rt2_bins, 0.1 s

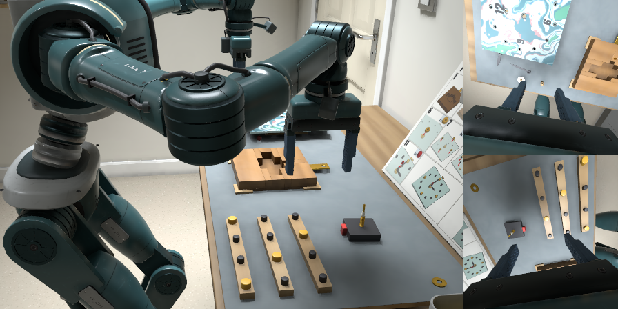R 438 -253 150, 0 1 -100, -100 -1 0, 90. L 356 224 169, 0 0 -100, 1 -100 0, 57. Base. Camera 218 -958 498, 9 91 -41, 99 -10 0

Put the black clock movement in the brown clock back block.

0 137 128 123 127 128 87 57 117 139 120 128 128 128 150 128 128 128
